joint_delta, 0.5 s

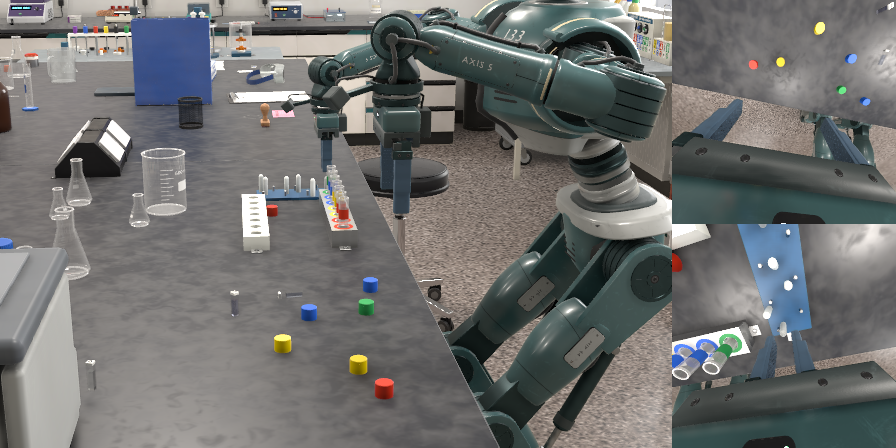R joints 88 80 -103 102 -93 76 -157, 396 -438 74, -1 0 -100, -1 -100 0, 22. L joints 106 83 -90 101 95 -105 18, 387 458 253, 0 -1 -100, -1 -100 1, 110. Torso joints 297. Base. Camera 600 1770 613, -10 -95 -29, -99 10 0

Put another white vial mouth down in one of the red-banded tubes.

R469487488487487458504500 B500500500
